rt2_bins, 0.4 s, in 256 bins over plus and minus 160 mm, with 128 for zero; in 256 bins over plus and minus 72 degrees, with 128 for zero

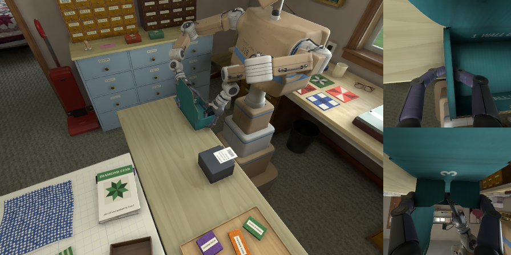R 413 -89 39, 0 85 -53, -100 1 0, 126, tips 0 -72 146, 0 72 147. L 410 98 22, 46 -7 -88, -3 -100 6, 3, tips 0 11 143, 0 -8 144. Base. Camera 823 787 781, -31 -64 -70, -90 43 0

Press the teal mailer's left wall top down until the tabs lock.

0 128 128 128 128 128 128 32 128 129 127 128 126 128 128 128 123 128 128 128 255 128 128 128 128 128 128 128 128 128
